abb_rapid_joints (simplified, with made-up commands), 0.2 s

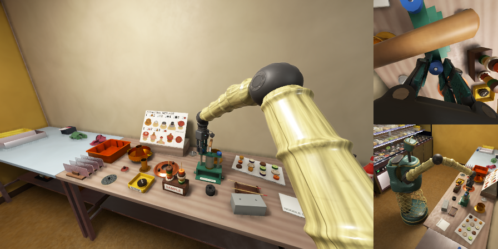R joints 134 6 14 75 -17 -61 159, 897 -174 1006, 0 0 -100, -57 82 0, 27. Torso joints 560. Base. Camera 144 -9 1451, 94 -8 -32, -8 -100 0
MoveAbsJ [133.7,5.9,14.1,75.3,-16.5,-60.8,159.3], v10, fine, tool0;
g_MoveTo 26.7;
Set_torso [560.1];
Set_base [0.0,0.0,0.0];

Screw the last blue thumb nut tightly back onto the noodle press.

MoveAbsJ [134.1,5.9,14.0,75.7,-16.6,-60.2,159.4], v10, fine, tool0;
g_MoveTo 38.9;
